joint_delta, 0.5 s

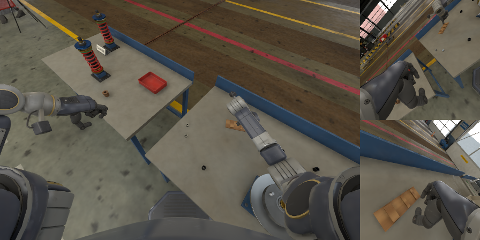R joints 43 37 -68 69 -5 -93 99, 510 -360 75, 0 -4 -100, 15 -99 4, 16, tips 17 25 106, 17 69 107, 6 43 74, -10 40 66, -21 39 60. L joints 93 64 -74 114 89 -82 -30, 380 309 311, 0 0 -100, -71 71 0, 17, tips 17 -24 107, 17 -69 107, 7 -43 74, -10 -40 66, -21 -39 59. Torso joints 728. Base. Head 0 57. Camera 102 1 755, 54 0 -84, 0 -100 0

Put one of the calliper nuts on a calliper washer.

R284591635167570528699501t500500500i500500500m500500500r500500500l500500499 L502500500502501499500501m500500500r500500499l500500500
